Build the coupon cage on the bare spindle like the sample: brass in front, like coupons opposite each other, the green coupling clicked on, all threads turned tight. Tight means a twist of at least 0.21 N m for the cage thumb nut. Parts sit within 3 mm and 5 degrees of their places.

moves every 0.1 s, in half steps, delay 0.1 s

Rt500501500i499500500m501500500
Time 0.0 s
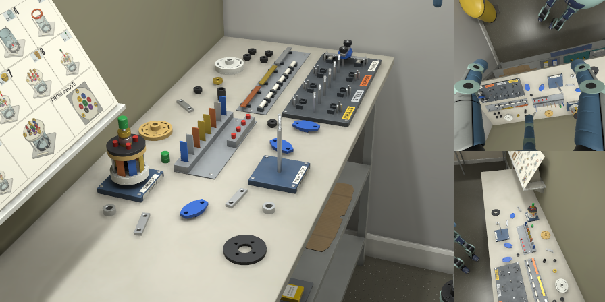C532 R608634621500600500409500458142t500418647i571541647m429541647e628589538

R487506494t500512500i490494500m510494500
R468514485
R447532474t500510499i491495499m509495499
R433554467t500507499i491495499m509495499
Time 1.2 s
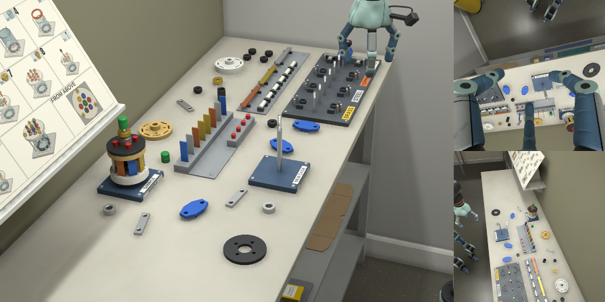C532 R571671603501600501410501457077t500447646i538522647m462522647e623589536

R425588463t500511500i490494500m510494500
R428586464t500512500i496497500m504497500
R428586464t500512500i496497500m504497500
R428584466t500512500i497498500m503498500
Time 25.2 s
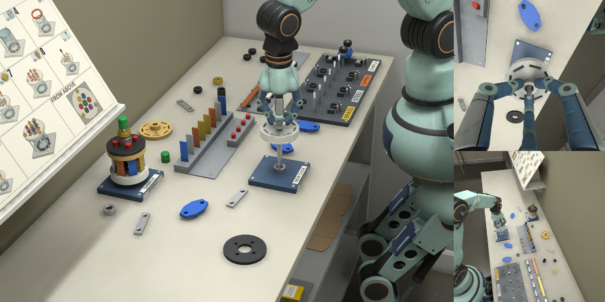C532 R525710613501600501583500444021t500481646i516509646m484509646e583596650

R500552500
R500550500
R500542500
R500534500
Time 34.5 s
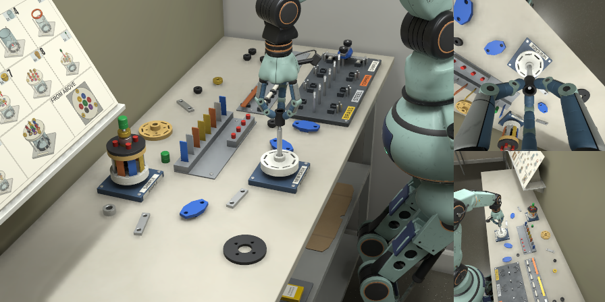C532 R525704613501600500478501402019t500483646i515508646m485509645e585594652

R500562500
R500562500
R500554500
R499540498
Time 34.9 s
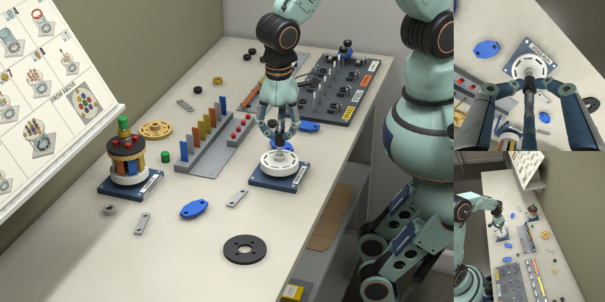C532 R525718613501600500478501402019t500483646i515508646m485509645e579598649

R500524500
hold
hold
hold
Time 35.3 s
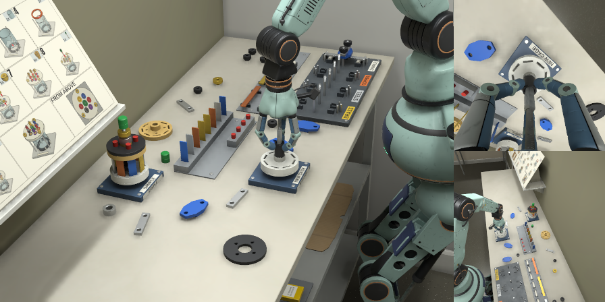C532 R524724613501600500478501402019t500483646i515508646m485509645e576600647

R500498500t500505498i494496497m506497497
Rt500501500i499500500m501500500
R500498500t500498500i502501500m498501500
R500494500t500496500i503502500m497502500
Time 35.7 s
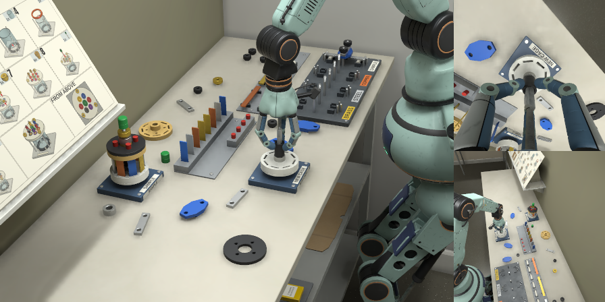C532 R524723613501600500478501402021t500482646i516509646m484509646e576600647

R500478500
R500458500
R500436500t500498500i502501500m499501500
R500418500t500498500m499501500
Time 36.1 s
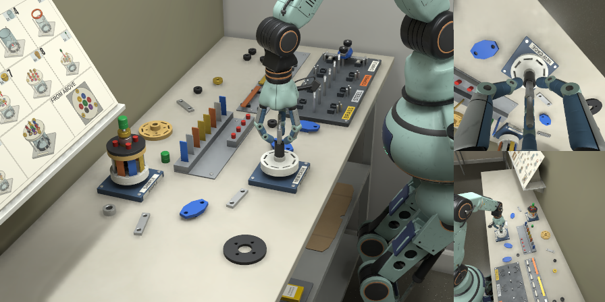C532 R525717613501600500478500402027t500479646i519511646m481511646e579599648

R500410500m498501501
R500416500
R500432500t500499501
R500452500
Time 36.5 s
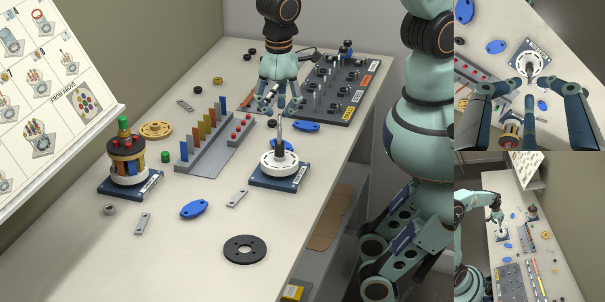C532 R525698613501600500478500402030t500477646i520511646m480512646e587593653

R500476500
Ri501501501
hold
hold
R500500500
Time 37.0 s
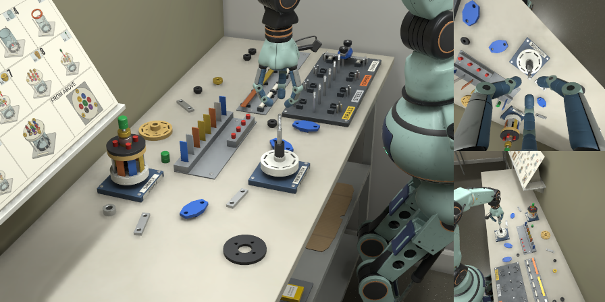C532 R525694613501600500478501402032t500476647i521512647m479512647e590592655

hold
B501503503
B502508508
B503515514
B504521518
B505525522
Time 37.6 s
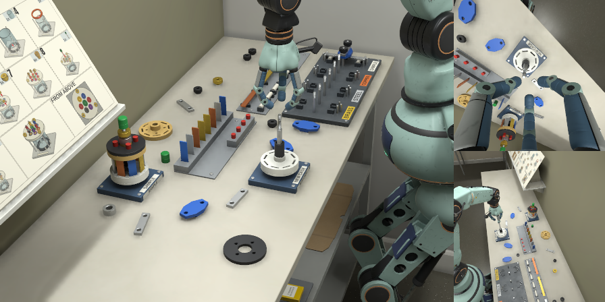C532 R525694609501600500480500402032t500476647i521512647m479512647e589592651

B506529526
B506533530
B506535531
B506535532
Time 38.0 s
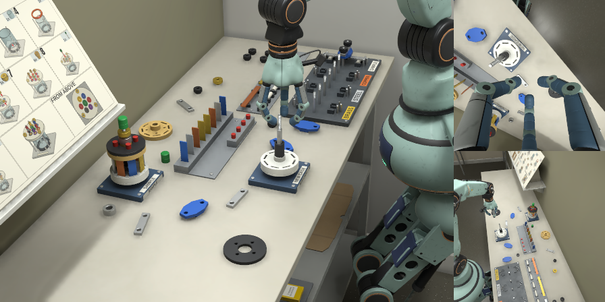C532 R526694590501600500488500401032t500476647i521512647m479512647e586592637

B507535532
B506534531
B506532529
B505529526
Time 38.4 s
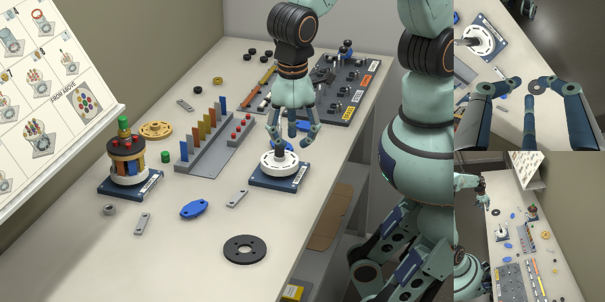C532 R529694566501600501498501400032t500476647i521512647m479512647e585592619

B505525522
B504520518
B503515514
B502508508
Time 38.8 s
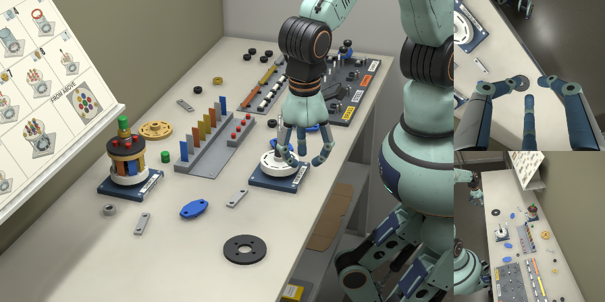C532 R533694549501600501505501400032t500476647i521512647m479512647e585592606

hold
hold
hold
hold
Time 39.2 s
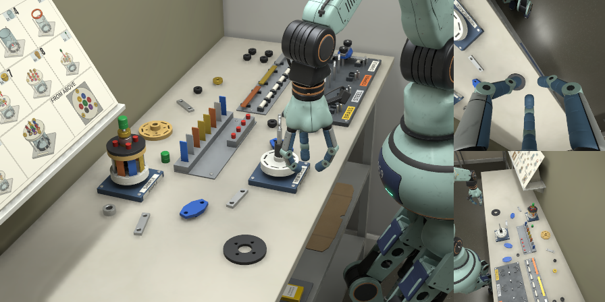C532 R534694546501600501506501400032t500476647i521512647m479512647e585592603

hold
hold
hold
R491498527500502500500t500506500i495497500m504498500
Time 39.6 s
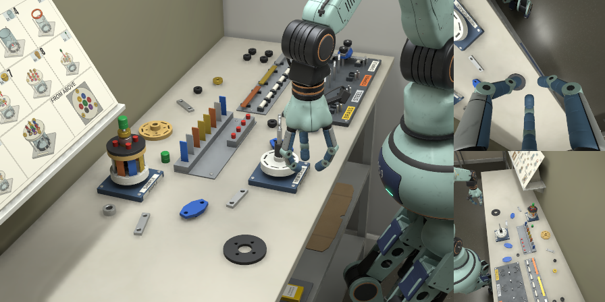C532 R534694546501600501506501400032t500476647i521512647m479512647e585592603

R483498554500506500500
R473504584500508500500m504498500
R468512603500510500500t500504498i495497497m505497498
R463516612500510500500t500501500i499499500m502499500
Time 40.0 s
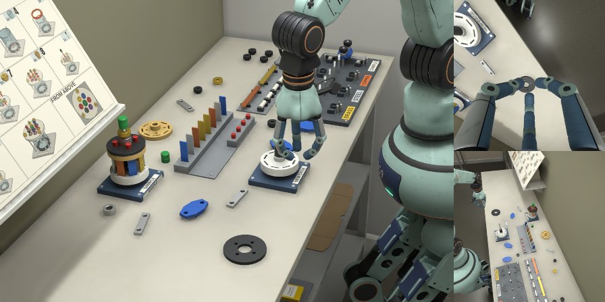C532 R529694560501600500502500400022t500482647i516510647m483510647e586591608

R462518616503512501500
R464520615503512501500t500499501
R464522615503510501500t500499500
R462522616501510502500
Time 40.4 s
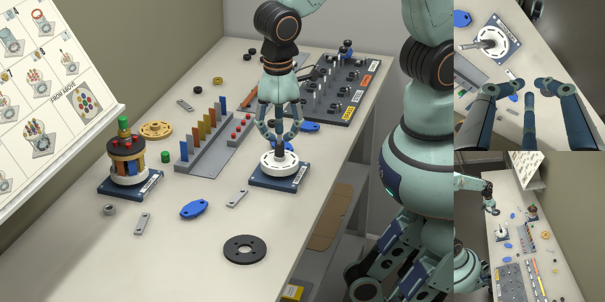C532 R521698585501600500493500400020t500482647i516509647m485509647e587589615

R462522616501512502500
R463522618503512501500
R462524616503512501500
R462524614503512501500
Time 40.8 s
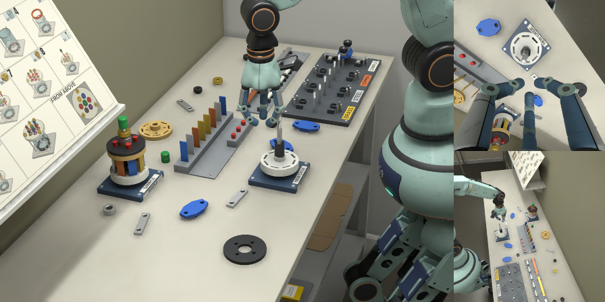C532 R514703610501600499484500401020t500482647i516509647m485509647e584590619

R462524616503512501500
R462524616503510501500
R461526617503510501500
R462526614503512501500
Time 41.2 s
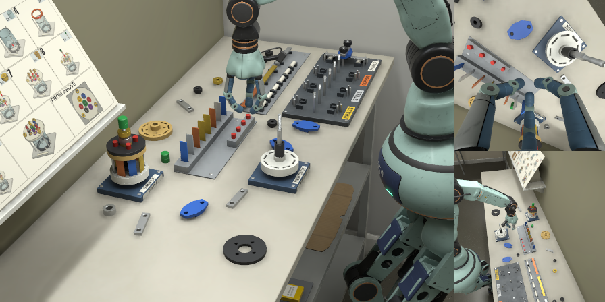C532 R506708635500600500476500403020t500482647i516509647m485509647e575593625

R462526616501512502500
R462526616501512502500
R462528616503512501500
R465528611502510499500
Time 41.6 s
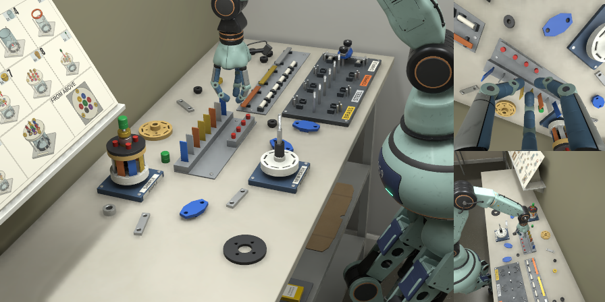C532 R498714661500600499468499405020t500482647i516509647m485509647e565600634

R465526607502510499500
R471524585
R481518559
R488510530
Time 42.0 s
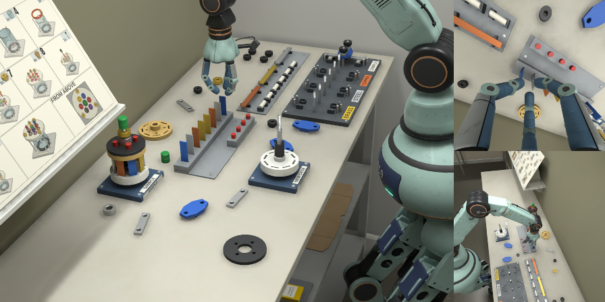C532 R491719681501600499462500407020t500482647i516509647m485509647e555609646

hold
hold
hold
R500514500
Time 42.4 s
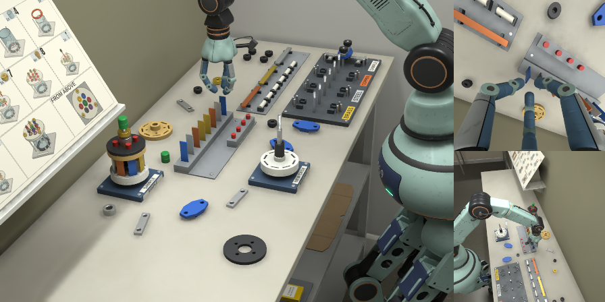C532 R490720684500600500462500407020t500482647i516509647m485509647e554611648

R500530500
R500534500
R500526500501500502500t500505500i495497500m504497500
R500516500
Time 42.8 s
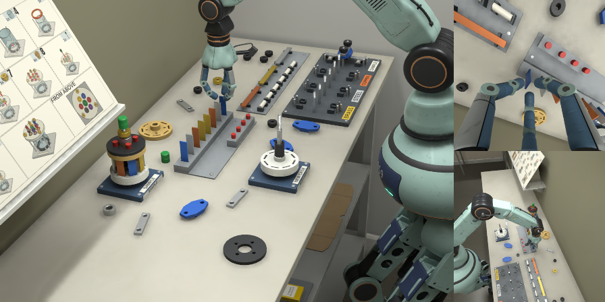C532 R490725684500600500462500407020t500482647i516509647m485509647e552613649

R500508500t500505500i494497500m505497500
Rt500505500i494497499m505497500
Rt500505500i494497499m505498500
Rt500503500i495497500m505497500
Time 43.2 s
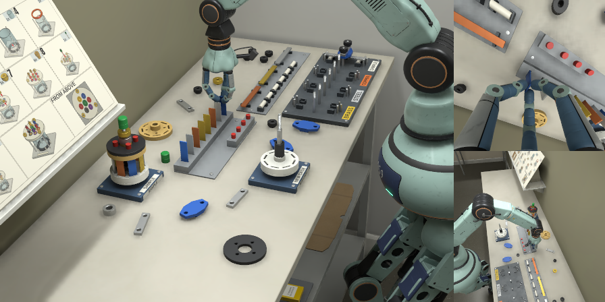C532 R490727684500600500462500407006t500488647i509505647m490506647e552614649

Rt500503498i497497498m504497497
Rt500508495i491494493m509493493
Rt500513492i486491489m514491489
Rt500513493i486491490
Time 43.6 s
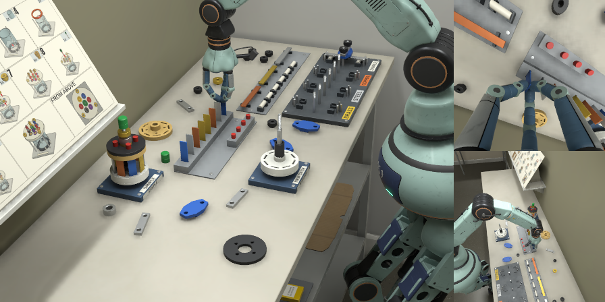C532 R490727684500600501462500407001t500490646i506504646m493504646e552614649

Rt500513493i487491491m513491491
Rm512491492
Ri487490491
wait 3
R501474502
R502448499
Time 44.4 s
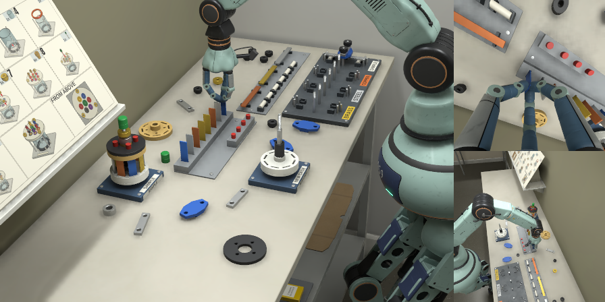C532 R490727684500600501462500407000t500490646i505504646m494504645e552614649

R512432482500490500500
R526430462500480500500i488490491m511490492
R542440438500472500500
R556456419499468498500
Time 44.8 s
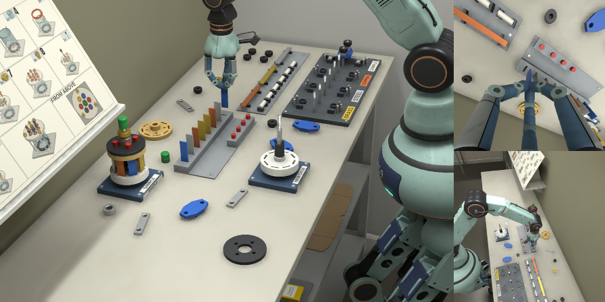C532 R493714680499600501469500405000t500490646i506504646m494504645e559606644

R562470406499464498500
R563480404499464498500
R561486400499464498500
R561492398499464498500i489489491m511489492
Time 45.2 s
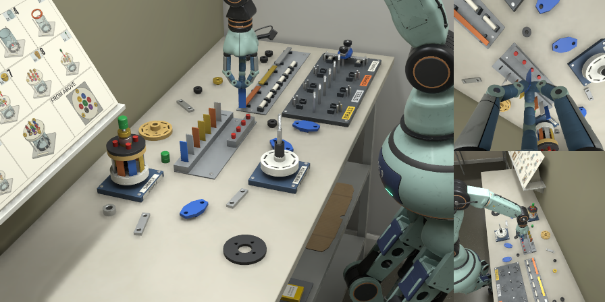C532 R506707661499600501494501400000t500490646i506504646m494504645e572595633

R556500398499464498500
R551506396497466499500
R541516398497466499500
R531524404499468498500
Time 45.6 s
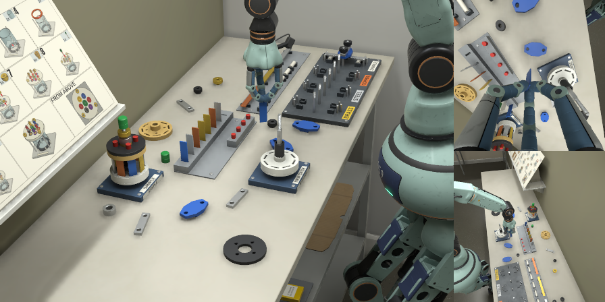C532 R518706638499600501521501402000t500490646i506504646m494503645e585590625

R515526425499478498500
R503524449497488499500
R498516473
R498506490498498501500
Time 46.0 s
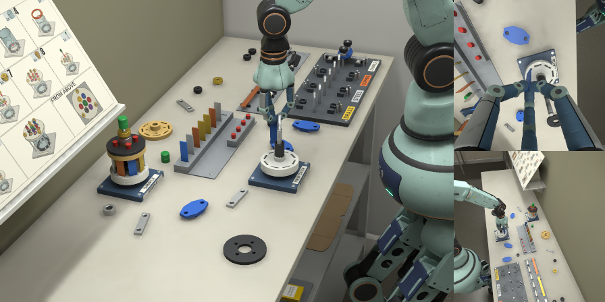C532 R522712622500600501538501407000t500490646i506503646m494503645e585590622

hold
Rm510490492
hold
R499504503503500501500
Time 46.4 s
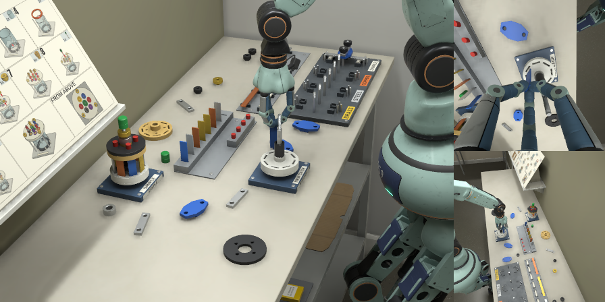C532 R522712621500600500538500408000t500490646i506504646m494503645e585590622

R499508503t500514492i490489491m509489492
R500510500503500501500
R500510500
R500510500
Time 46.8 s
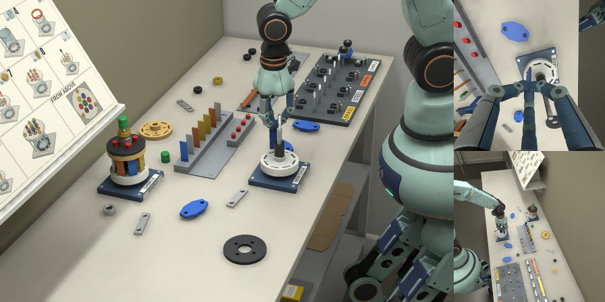C532 R522714621499600502538502408000t500490646i506503645m494503645e584590621

R500510500
R500510500
R500510500i491489492m509490493
R500510500
